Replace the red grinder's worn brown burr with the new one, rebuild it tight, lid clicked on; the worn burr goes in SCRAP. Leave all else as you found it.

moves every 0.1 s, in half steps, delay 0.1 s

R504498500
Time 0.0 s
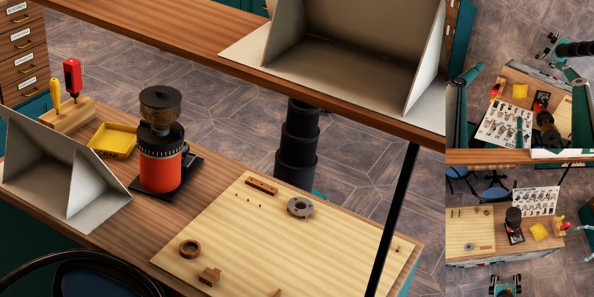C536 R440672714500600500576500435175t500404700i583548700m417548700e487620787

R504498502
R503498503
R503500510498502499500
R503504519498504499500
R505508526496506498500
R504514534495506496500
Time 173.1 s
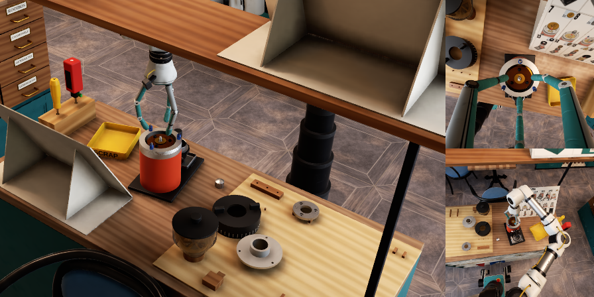C536 R469739601500600500437500578055t500467702i529517702m470517702e458688687

Rt500504498
Ri498499499m502499499
hold
Rt500489494i509505493m491505493
R504512500t500495478i504502478m496502478
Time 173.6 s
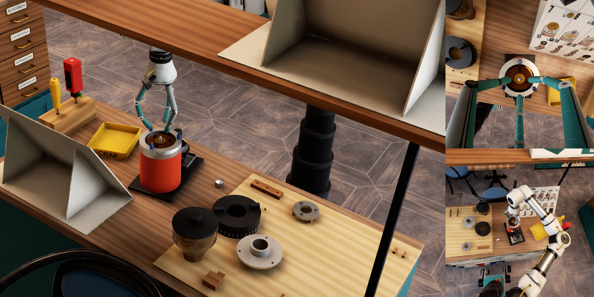C536 R469739601500600500437500578050t500468698i527515698m473516698e459688687

R504524500t500502470i499500470m501499470
R504524502t500508478i495497478m506497478
R502514501t500506498i493496497m507496497
Rt500500498i501500498m499501498
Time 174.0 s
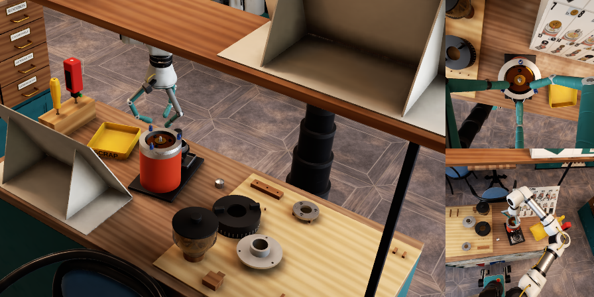C536 R470743601500600500437500578043t500472669i524514669m476514669e459689687

Rt500502496i495497495m505497495
Rt500511490i485491488m515491488
Rt500500499i501501500m499501500
Rt500496502
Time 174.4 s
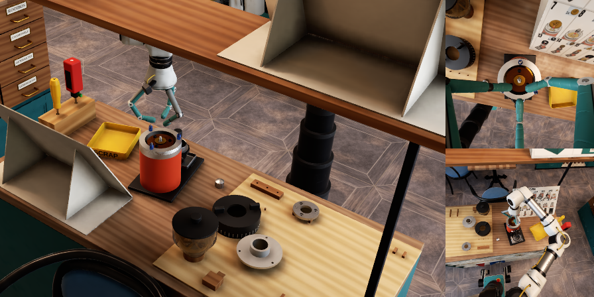C536 R469743601500600500437500578023t500479664i514508663m486508663e459689687

hold
hold
hold
R504512500
R504526500
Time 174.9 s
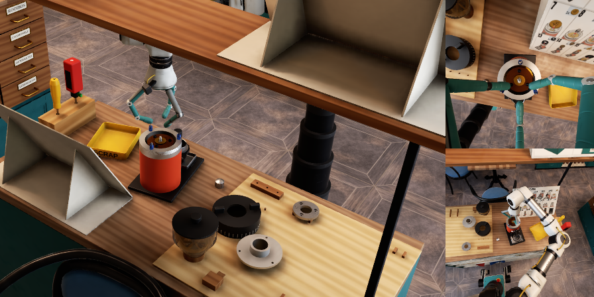C536 R469743601500600500437500578041t500473667i523514667m477514668e459689687

R504540500500498500500
R504546500
R504546500
R504546500
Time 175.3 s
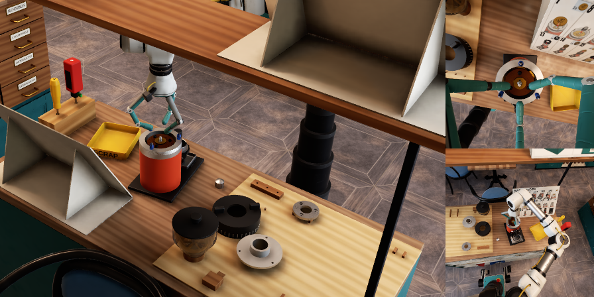C536 R470750601500600500436500577041t500473667i523514668m477514668e459692688

R504544500
R502540501
R502526501
hold
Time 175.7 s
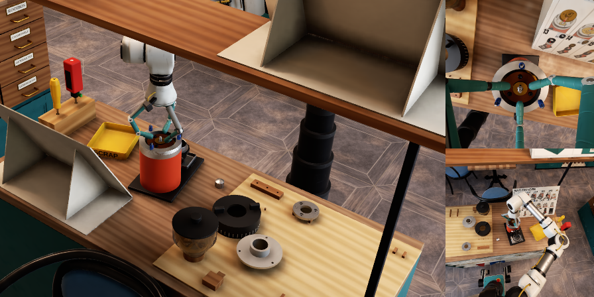C536 R470757601500600500436500577041t500473667i523514668m477514668e459695688

hold
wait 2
R504500500
R504504500
R504506500
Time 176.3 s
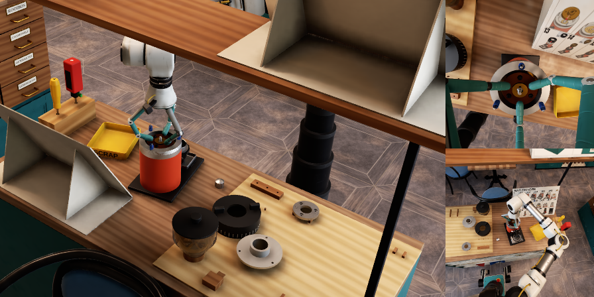C536 R470758601500600500436500577041t500473667i523514668m477514668e459695689

R502508501
R502510501
R502510501
R504508502
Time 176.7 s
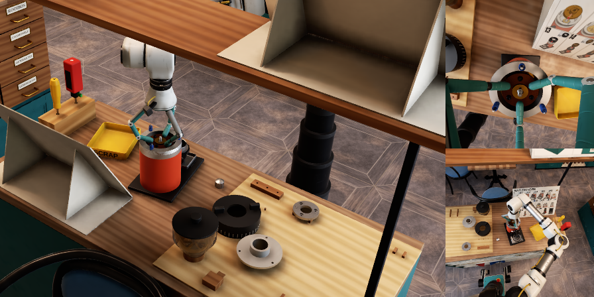C536 R470759601500600500436500577041t500473667i523513667m477513667e459696689

R504496502i501500500
R502496501m499500501
Rt500499501m498500501
hold
